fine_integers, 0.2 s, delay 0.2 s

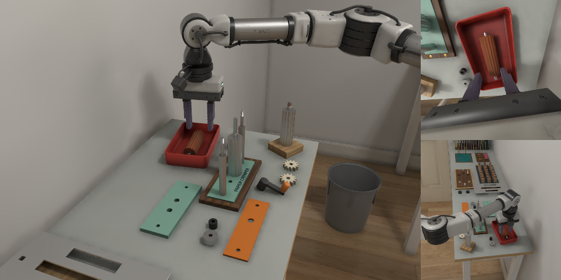R 876 77 58, 0 0 -100, 95 31 0, 42. Base. Camera 449 726 451, 46 -74 -49, -86 -51 -2
87579,7737,5793,-18450,-25402,-55,4239,0,0,0

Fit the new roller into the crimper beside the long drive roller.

79960,4832,11682,-19199,-24834,-1,4239,0,-13,0
